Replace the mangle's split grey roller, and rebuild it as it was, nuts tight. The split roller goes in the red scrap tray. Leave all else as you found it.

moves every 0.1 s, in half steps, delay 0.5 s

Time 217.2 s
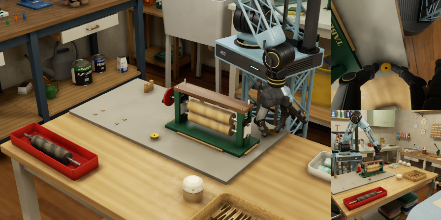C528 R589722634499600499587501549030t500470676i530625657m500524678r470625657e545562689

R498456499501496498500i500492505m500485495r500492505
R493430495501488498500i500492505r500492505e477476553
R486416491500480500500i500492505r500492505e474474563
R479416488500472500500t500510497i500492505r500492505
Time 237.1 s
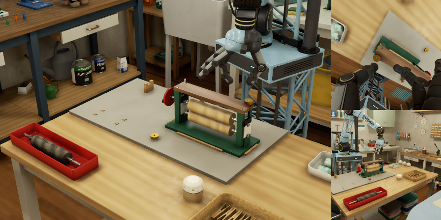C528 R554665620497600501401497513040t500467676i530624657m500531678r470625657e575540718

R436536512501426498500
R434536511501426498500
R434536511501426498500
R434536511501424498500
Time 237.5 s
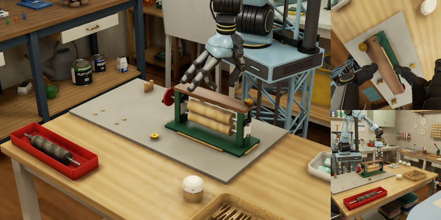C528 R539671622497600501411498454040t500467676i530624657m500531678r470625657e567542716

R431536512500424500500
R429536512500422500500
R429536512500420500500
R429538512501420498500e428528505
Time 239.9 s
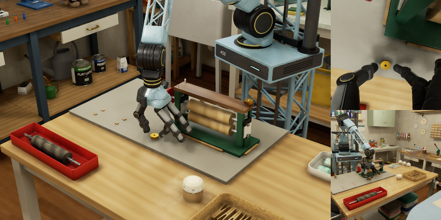C528 R484720631500600499586500449040t500467676i530624657m500531678r470625657e511571711

Rt500506500m500493500
Rt500510500m500490500
Rt500508500m500492500
Rt500504499i500498502m500491498r500498502
Rt500507498i500493506m500483495r500493506
Rt500510496i500493506m500479493r500493506
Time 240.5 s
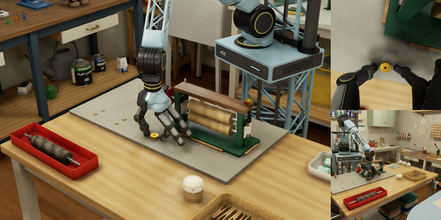C528 R484722631500600499586500449040t500467676i530624657m500531678r470625657e510573710

Ri500492506r500492506
R499496502t500509497i500492506r500492506
R497484501i500492506r500492506
R499458502i500492505r500492505
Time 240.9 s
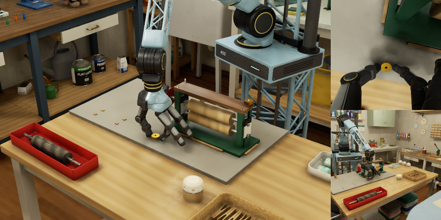C528 R485722631500600499586499449029t500475676i530624657m500527679r470624657e510573710

R501430503502498501500i500492505r500492505
R504406506500494500500i500492505r500492505
R510396508500488500500i500492505r500492505
R511394515500480500500i500492504r500492505
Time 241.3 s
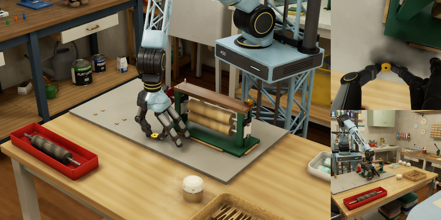C528 R484722631500600499586500449022t500476675i530615665m500522677r470615664e510573710

R516398519501474498500
R521406523501468498500
R522420526503464499500i500496501r500499500
R524434526503464499500
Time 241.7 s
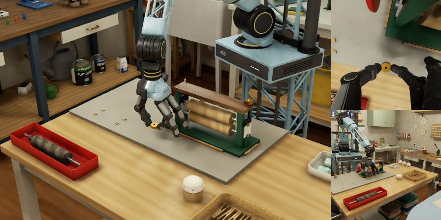C528 R485709631500600499587500451022t500476675i530606671m500522677r470606671e515566715

R525446524501464498500
R522454526500464500500r500498501
R524460526500464500500
R524468526501464498500
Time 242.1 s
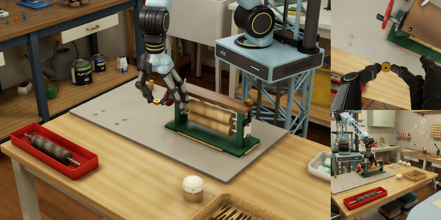C528 R488687635499600499595500468022t500476675i530598675m500522677r470598675e524556726

R522470526501464498500e518486532
R522474526503464499500
R522476526502464501500
R524478526500464500500
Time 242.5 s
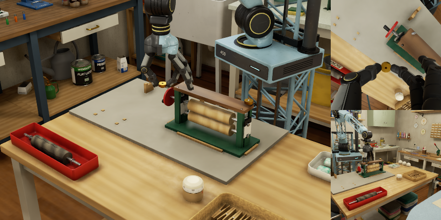C528 R493675641499600499600501494022t500476675i530594676m500522677r470598675e531550735

R524480526501464498500
R522482526501464498500
R523484524500464500500
R524488526500464500500
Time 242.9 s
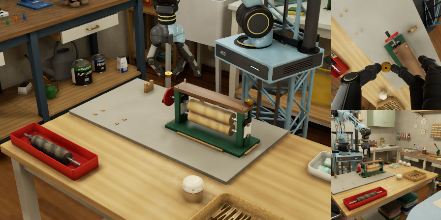C528 R498668646500600500598500522022t500476675i530594676m500522677r470596676e536546742

R524492526501464498500
R522500526501464498500
R524508526500464500500e508496524
R524526526500466500500e477508532
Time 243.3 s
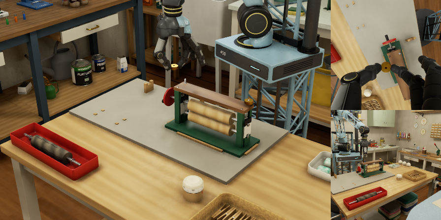C528 R503664652500600500588500547022t500476675i530594676m500522677r470596676e543543747

R519550524501470498500e438524534
R513562516501478498500e424530525
R508556507500488500500
R506538502
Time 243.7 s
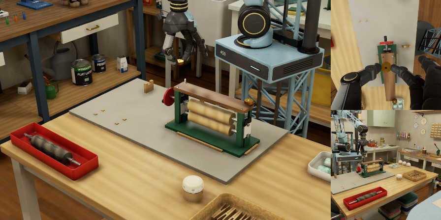C528 R509662657500600500572500569022t500476675i530594676m500522677r470596676e549540752

R502518501
R500504500500500500500
R500498500
hold
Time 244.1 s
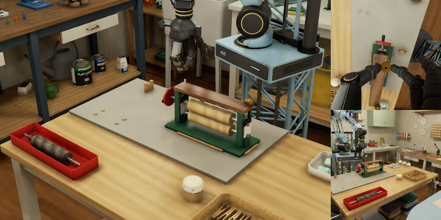C528 R513672662500600500555500583022t500476675i530594676m500522677r470596676e539544758

hold
R498504499
R497510497
R499514497
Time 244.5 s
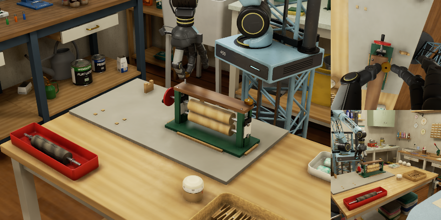C528 R513677662500600500553500585022t500476675i530594676m500522677r470596676e536545757

R500516500
R501518503
R500518500
R500510500
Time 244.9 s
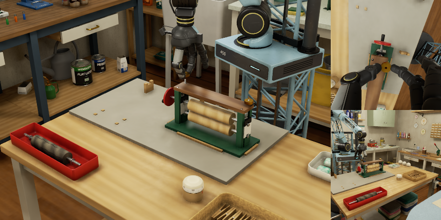C528 R513677662500600500553500585022t500476675i530594676m500522677r470596676e535546757

hold
hold
hold
R499500502500512500500t500511497m500483494r500499500
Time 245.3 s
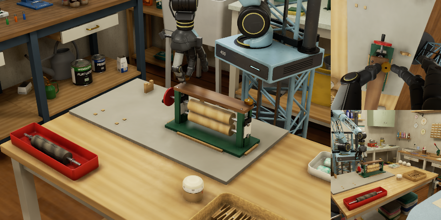C528 R513681662500600500553500585022t500476675i530594676m500522677r470596676e532547755

R501500503500530500500t500512496m500481493
R501500503500558500500t500513496
R501500503500582500500m500481493
R502500501500592500500
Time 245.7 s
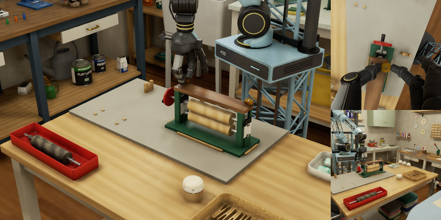C528 R513682662500600500553500585022t500476675i530594676m500522677r470596676e532547755

R500498500500592500500
R499498502500582500500
R502500501500564500500
R502500501500536500500
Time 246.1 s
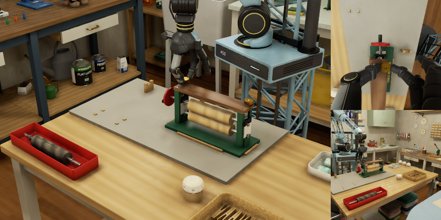C528 R513682662500600500576500564022t500476675i530594676m500521677r470595676e539544751

hold
R501500503501502498500
hold
hold
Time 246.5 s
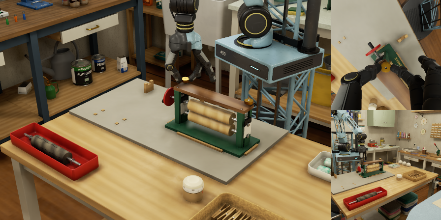C528 R513682662500600500599501513022t500476675i530594676m500521677r470595676e546542747

R506496502t500510497m500486495
R508492501t500503499m500495499
R513494501t500500499m500501500
R516496504t500501499
